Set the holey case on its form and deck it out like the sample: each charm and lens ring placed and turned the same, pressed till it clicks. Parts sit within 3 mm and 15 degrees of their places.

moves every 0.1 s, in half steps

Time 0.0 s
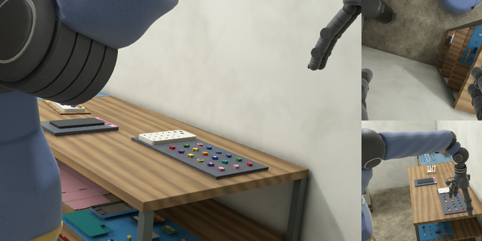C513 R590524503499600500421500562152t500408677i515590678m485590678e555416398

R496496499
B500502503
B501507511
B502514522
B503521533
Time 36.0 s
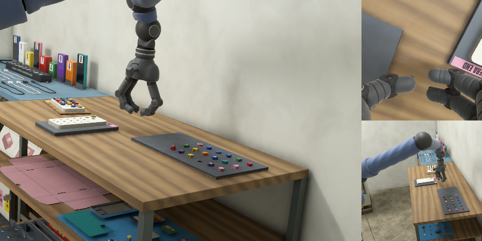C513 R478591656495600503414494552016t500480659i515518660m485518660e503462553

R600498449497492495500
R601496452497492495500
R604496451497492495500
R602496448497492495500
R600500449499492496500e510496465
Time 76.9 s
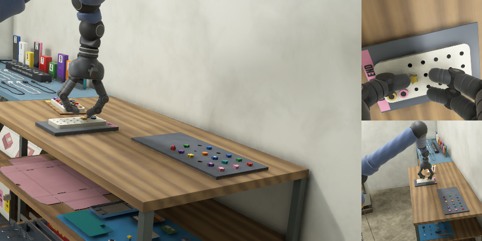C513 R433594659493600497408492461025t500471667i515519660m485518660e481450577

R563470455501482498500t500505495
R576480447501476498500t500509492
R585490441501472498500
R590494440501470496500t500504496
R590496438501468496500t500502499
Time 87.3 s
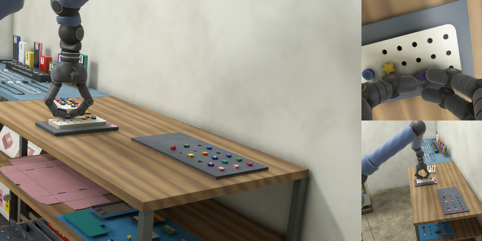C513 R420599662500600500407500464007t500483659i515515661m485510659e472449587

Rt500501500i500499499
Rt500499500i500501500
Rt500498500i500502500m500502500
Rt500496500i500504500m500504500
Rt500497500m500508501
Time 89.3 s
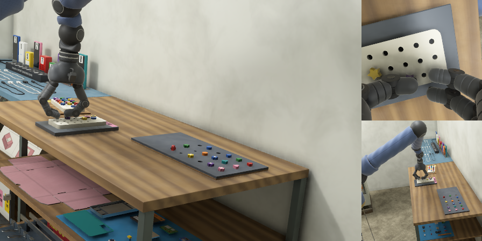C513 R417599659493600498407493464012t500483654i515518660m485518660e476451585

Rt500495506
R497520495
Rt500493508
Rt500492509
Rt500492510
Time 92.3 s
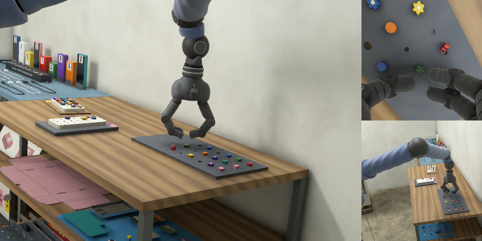C513 R514599626499600500400499497016t500479659i515518660m485518660e512462526

R505522495
R499514498501502498500
R499508498
hold
R499498498
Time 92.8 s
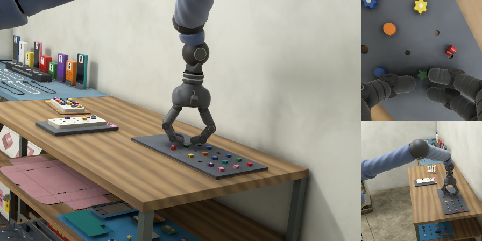C513 R514602625500600500400500498016t500479659i515518660m485518660e513464527

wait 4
R498496499
hold
hold
hold
R499498498500502500500
R499500498500506500500
R499504498
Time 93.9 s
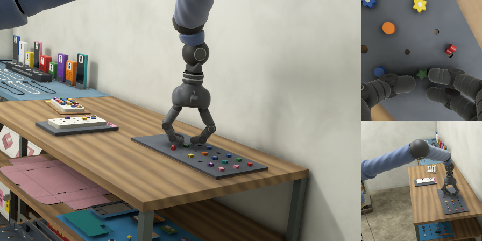C513 R514603626500600500400500500016t500479659i515518660m485518660e513465527

R499504498
R499502498
hold
R497498497
hold
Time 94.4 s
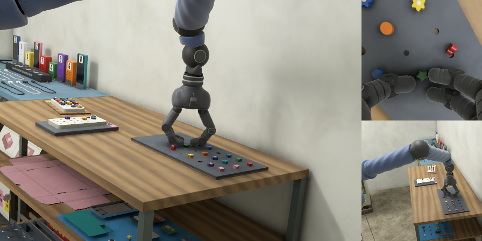C513 R514604625500600500400500500016t500479659i515518660m485518660e513466527

hold
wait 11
Rt500505499i500495500m500495500
hold
Rt500504500i500495500m500495500
Rt500500501i500499500m500495500
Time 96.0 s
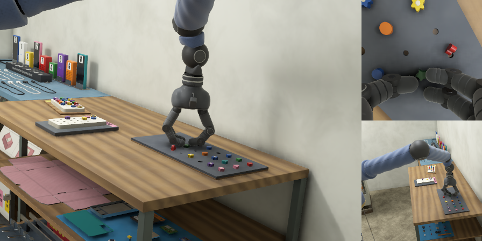C513 R514604625500600500400500500008t500483659i515515660m485513660e513466527

Rt500498500i500501500m500495500
Rm500495500
Rt500502499i500499500m500500499
Rt500503499i500497499m500501499
Rt500504500i500497500m500498500
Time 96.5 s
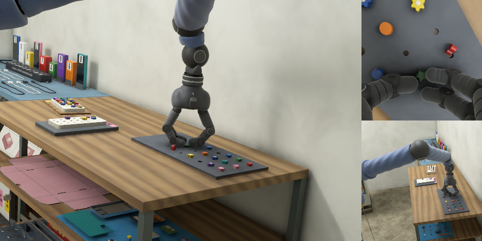C513 R514604625500600500400500500006t500483659i515515660m485510659e513466527

R499496498t500501499i500499499m500499500
Rt500502499i500498499
Rt500502499i500497499m500499500
hold
hold
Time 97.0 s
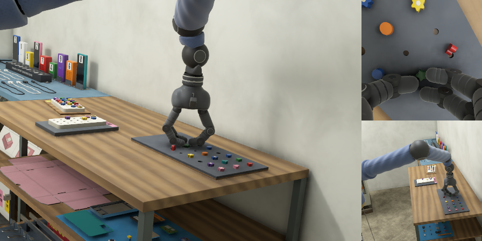C513 R514604625500600500400500500005t500484659i515515661m485508660e513466527

Rt500501499i500499499
Rt500500499i500500499m500501500
Rt500498500i500502500m500502500
Rt500497500i500503500m500504500
Rt500495500i500504500m500505500
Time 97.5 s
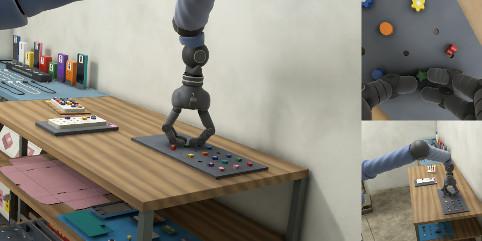C513 R514604625500600500400500500009t500482659i515517660m485510660e513466527

Rt500497500i500502500m500509500
Rt500499500i500501500
hold
hold
hold
R499496498500506500500
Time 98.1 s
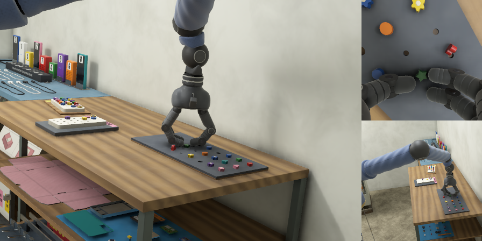C513 R514604625500600500400500500016t500480659i515518660m485518660e513466527

R501496496500510500500
R501496496500510500500
hold
hold
R499496498500502500500
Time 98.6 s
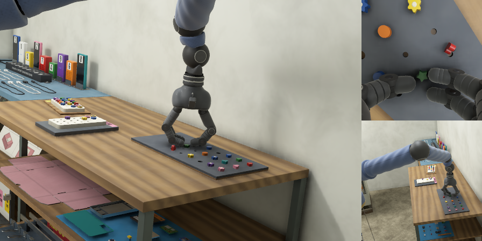C513 R515604625500600500400500506016t500480659i515518660m485518660e514466527

hold
R499496498500502500500
hold
hold
Rt500507500i500495500m500496501
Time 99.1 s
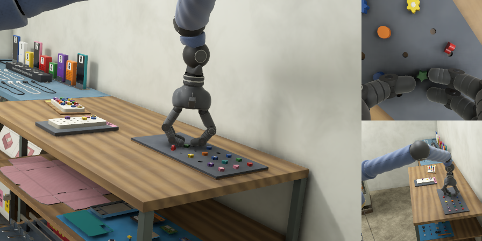C513 R515604625499600500400499508016t500480659i515518660m485518660e514466527

hold
Ri500495500m500495500
Rt500499500i500499500m500494500
Ri500499499m500495500
Rt500499499m500495500
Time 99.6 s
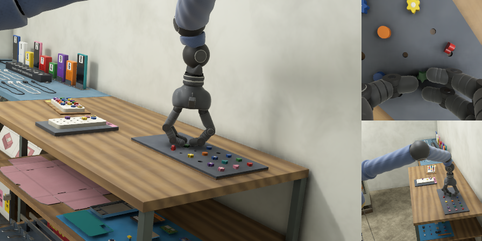C513 R515604625499600500400499508007t500483659i515516661m485510660e514466527

Rt500501499i500498499m500500499
Rt500502499i500497499m500500499
hold
Rt500502499
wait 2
Rt500501499i500498499
Rt500500501i500499500
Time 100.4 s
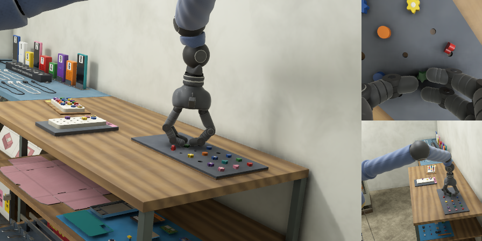C513 R515604625499600500400499508007t500483659i515515661m485510660e514466527

Rt500498500i500502500m500502500
Rt500497500i500503500m500503500
Rt500496500i500505500m500505500
Rt500498500i500502500m500507501
hold
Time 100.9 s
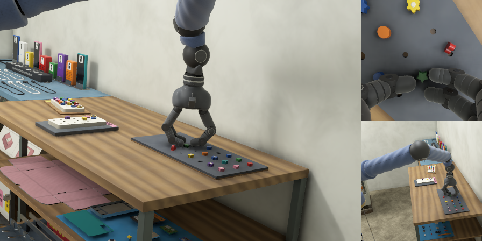C513 R515604625499600500400499508015t500480659i515519661m485516660e514466527

Rm500504500
hold
hold
Ri500500499
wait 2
R496496499500492500500
R496498499500484500500
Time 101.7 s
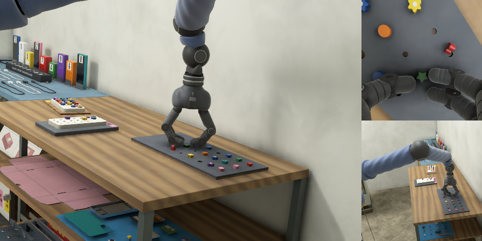C513 R515604625499600500400499504016t500480659i515519660m485519660e514466527

R496498499500484500500
R498496499500490500500
hold
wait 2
Rt500505500i500495500m500495500
hold
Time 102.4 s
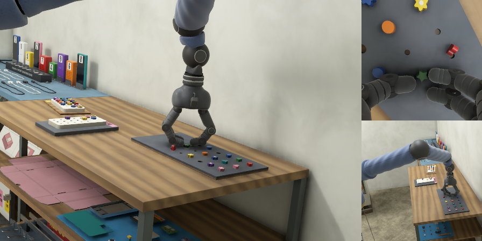C513 R514604626499600499400499498014t500481659i515518660m485518660e513466528

Rt500505500i500495500m500495500
Rt500499500i500500501m500495500
Ri500500499m500495500
Ri500500499m500495500
Rt500500499i500499499m500499500
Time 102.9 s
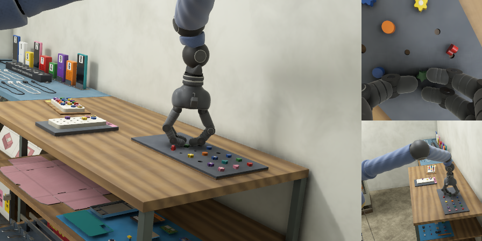C513 R514604626499600499400499498008t500482659i515516660m485510660e513466528

Rt500503498i500498499
Rt500503499
Rm500500499
Ri500497499
hold
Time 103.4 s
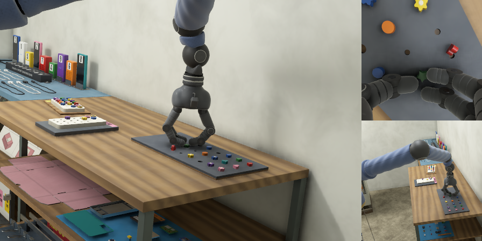C513 R514604626499600499400499498007t500484659i515516660m485510659e513466528

hold
hold
R497480497
R495462496
R485450500502498499500
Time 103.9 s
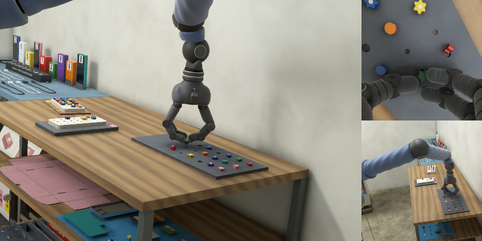C513 R514599625499600500400499498007t500483659i515516660m485509659e513464527

R472450504501496498500
R449458510500494500500
R427470516499492502500
R415482520500492500500e494502529
R409488520500492500500e492504535
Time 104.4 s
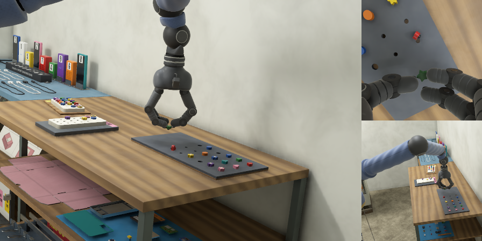C513 R500592629500600500400500492007t500483659i515516660m485509659e511460529

R407494519500490500500
R410496518499490502500
R412496518499490502500
R412496518501490502500
R410496518501490502500
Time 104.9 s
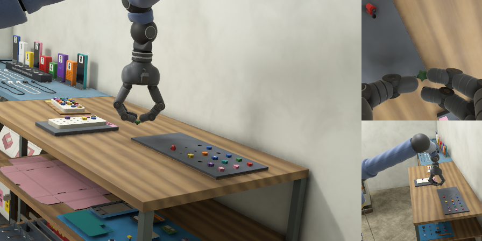C513 R475592636500600500402500483007t500483659i515516660m485509659e508460540

R410496518500490500500
R407496519500488500500
R407496519501488502500e465482557
R410496518501490502500e464482554
R410496518501490502500
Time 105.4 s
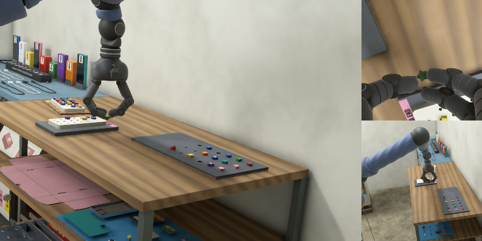C513 R451591641500600500404500473007t500483659i515516660m485509659e499454555

R409496520501490502500
R409496520501490502500
R409496520502490501500
R412498518500490500500
R414500517499492502500
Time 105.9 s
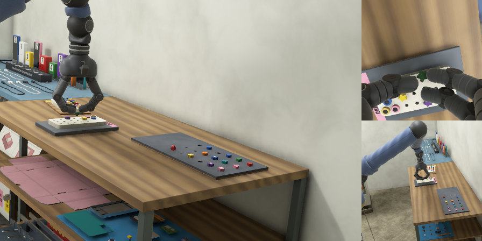C513 R428592647501600499407501464007t500484659i515516660m485509659e485448571

R423504515501494502500
R437510511501494502500
R450514509
R470516504
R485516502501498502500
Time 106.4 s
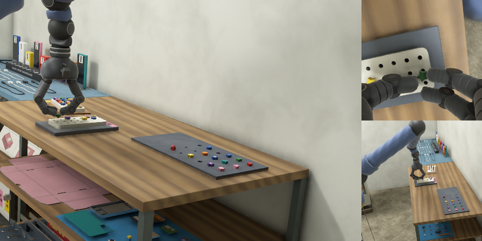C513 R415596651500600500408500461007t500484659i515516660m485509659e475447582

R496512499
R499508498
R499502498500500500500
R499500498
hold
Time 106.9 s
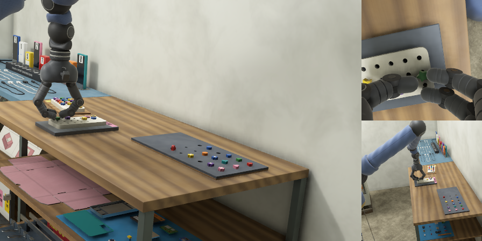C513 R415598651499600500408499461007t500484659i515516660m485509659e475448583

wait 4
R499496496
hold
hold
hold
R499498498
hold
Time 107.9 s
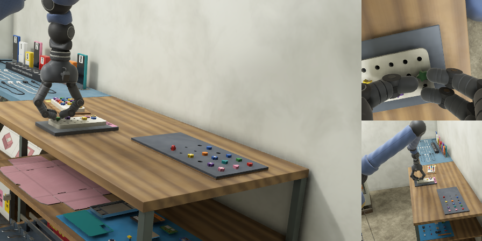C513 R415598650499600500408499461007t500484659i515516660m485509659e476448583

R499500496
R499502496
hold
R498500499
hold
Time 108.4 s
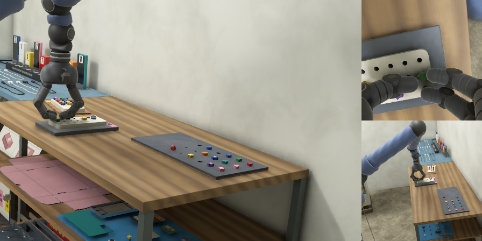C513 R415599650499600500408499461006t500484659i515516660m485509659e476449583

hold
hold
Rt500501499i500498499
Rt500501500i500499500
Rt500499500i500501500m500501500
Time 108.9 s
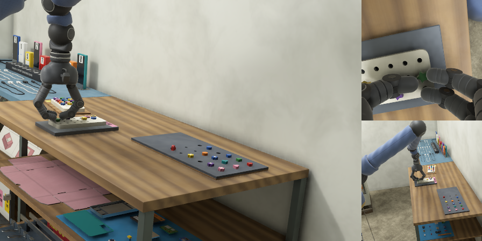C513 R415599650499600500408499461006t500484659i515516660m485510659e476449583

Rt500497500i500503500m500503500
Rt500496500i500504500m500504500
Ri500502500m500507501
Rm500506501
Rm500505501
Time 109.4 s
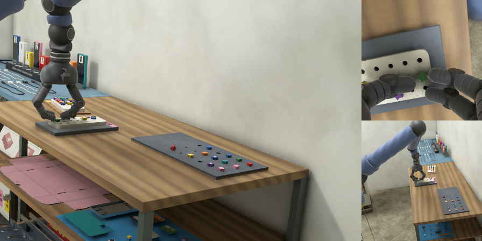C513 R415599650499600500408499461015t500480659i515519660m485517660e476449583

R499494498
R499486498
R495480495
R487484486498500506500
R483492480495500509500
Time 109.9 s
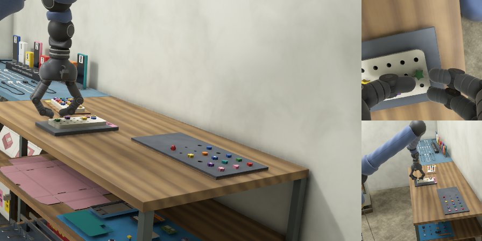C513 R414596649497600499408497461016t500480659i515519660m485518660e477448581

R483498480495500509500
R485500485496500507500
R490508491
R495514496499500502500
R499516498
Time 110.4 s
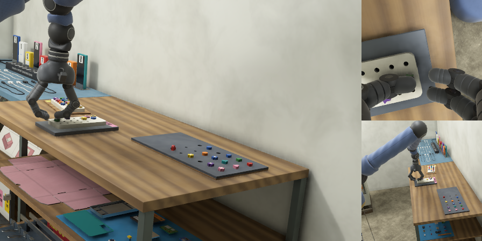C513 R411598647493600497408492461016t500481657i515519660m485518660e479450581

R499518498
R499524498
R497524497t500498504
R497522497t500497506
Rt500496508
Rt500495509
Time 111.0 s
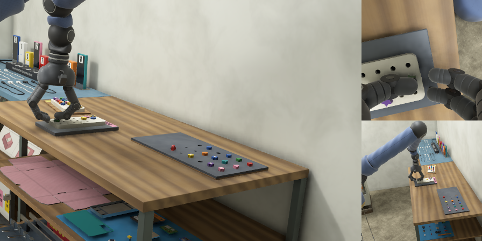C513 R412600647494600498408493461013t500483653i515519660m485518660e478451582

Rt500494510
R495516495t500494511
R495510495t500493511
R495498495t500492511
R500480494t500491511
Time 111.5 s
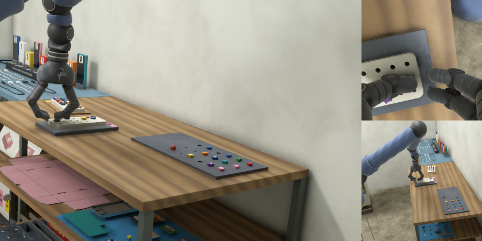C513 R411598647494600498408493461014t500482658i515519660m485518660e478450581

R510462493
R538452484t500494504
R563452476500500500500t500501497
R586466468501500498500t500505493
R602480465501500496500t500505493
